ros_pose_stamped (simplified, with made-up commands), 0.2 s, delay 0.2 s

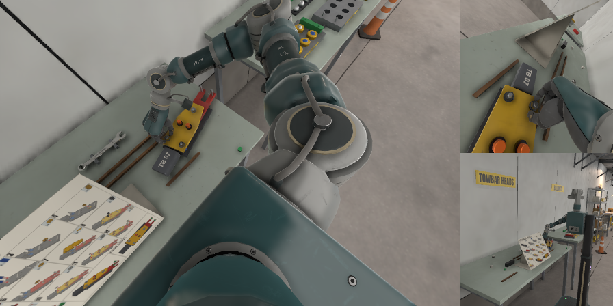R 462 -106 63, 0 -1 -100, -12 99 -1, 14, tips 15 27 124, 15 68 125, 6 43 71, -10 41 64, -22 40 58. Base. Head -49 69. Camera 89 -47 639, 24 -27 -93, -76 -65 0
pose: {position: {x: 0.4619, y: -0.1063, z: 0.0632}, orientation: {x: 0.059, y: -0.998, z: 0.003, w: 0.002}}
gripper: {position: 0.0137}
thumb: {thumb_x: 0.0151, thumb_y: 0.0270, thumb_z: 0.1239}
index: {index_x: 0.0149, index_y: 0.0683, index_z: 0.1253}
middle: {middle_x: 0.0061, middle_y: 0.0432, middle_z: 0.0712}
ring: {ring_x: -0.0101, ring_y: 0.0410, ring_z: 0.0636}
little: {little_x: -0.0219, little_y: 0.0397, little_z: 0.0576}
base: {forward: 0.0000, left: 0.0000, turn_left: 0.000}
head: {pan: -0.859, tilt: 1.200}

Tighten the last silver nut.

pose: {position: {x: 0.4633, y: -0.1036, z: 0.0633}, orientation: {x: 0.470, y: -0.883, z: -0.002, w: 0.004}}
gripper: {position: 0.0132}
thumb: {thumb_x: 0.0150, thumb_y: 0.0275, thumb_z: 0.1239}
index: {index_x: 0.0149, index_y: 0.0658, index_z: 0.1253}
middle: {middle_x: 0.0062, middle_y: 0.0440, middle_z: 0.0743}
ring: {ring_x: -0.0101, ring_y: 0.0397, ring_z: 0.0658}
little: {little_x: -0.0215, little_y: 0.0394, little_z: 0.0584}
base: {forward: 0.0000, left: -0.0001, turn_left: 0.001}
head: {pan: -0.858, tilt: 1.200}
